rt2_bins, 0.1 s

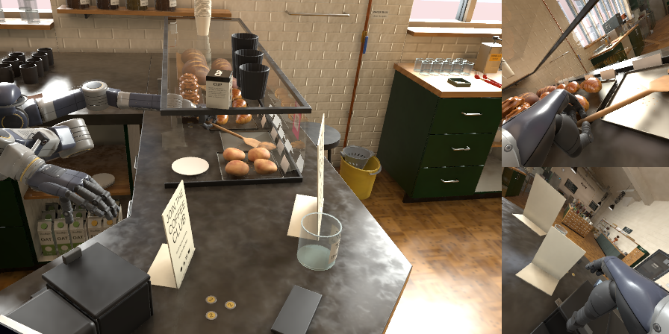R 457 -471 202, 36 -12 -93, 88 -29 38, 96, tips 15 -12 123, 21 106 124, 4 106 125, -13 107 122, -28 104 102. L 795 364 36, 38 20 -90, -61 -68 -41, 0, tips 18 -36 106, 18 -56 108, 7 -45 63, -10 -43 56, -22 -42 51. Camera 645 -1259 750, 17 86 -49, 98 -17 5

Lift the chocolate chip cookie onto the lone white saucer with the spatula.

0 128 128 128 128 128 128 0 128 128 128 128 128 128 128 128 128 128 128 128 128 128 128 128 127 129 127 126 128 255 128 128 128 128 129 127 128 128 128 128 128 128 128 128 128
